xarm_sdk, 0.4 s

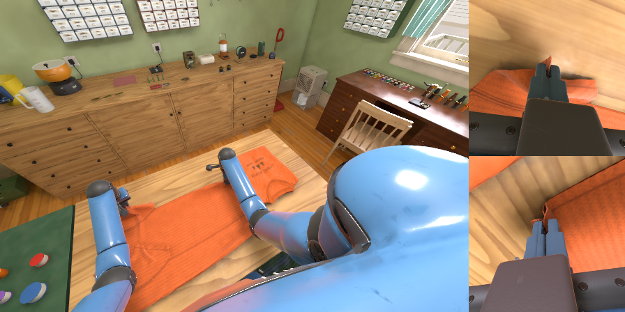R 559 -246 42, 5 0 -100, -96 28 -5, 6. L 658 244 80, 29 4 -96, 15 -99 0, 4. Base. Head -29 49. Camera 92 -36 826, 58 -32 -75, -48 -88 0
right.set_servo_cartesian([559.0, -246.4, 42.4, -176.9, 0.7, -106.5])
right.set_gripper_position(51)
left.set_servo_cartesian([657.7, 244.2, 80.3, -180.0, -17.0, 8.6])
left.set_gripper_position(36)
base.move(0.0, 0.0, 0.0)
head.move(-28.7, 48.6)

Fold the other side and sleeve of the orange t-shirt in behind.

right.set_servo_cartesian([548.9, -247.1, 58.5, -175.3, 0.8, -104.3])
right.set_gripper_position(64)
left.set_servo_cartesian([621.0, 245.1, 115.3, -179.5, -19.2, 7.0])
left.set_gripper_position(58)
